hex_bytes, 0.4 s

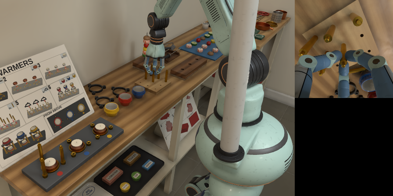R 69 662 1224, -1 100 -1, -11 -1 -99, 8, tips 0 -12 146, 10 5 147, -11 6 146. Base. Camera 737, 3 55 83, 100 -6 0

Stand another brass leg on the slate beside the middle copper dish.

7CB888635800800800FFF80081C7F37E47FD7F481A7F47F2800800800
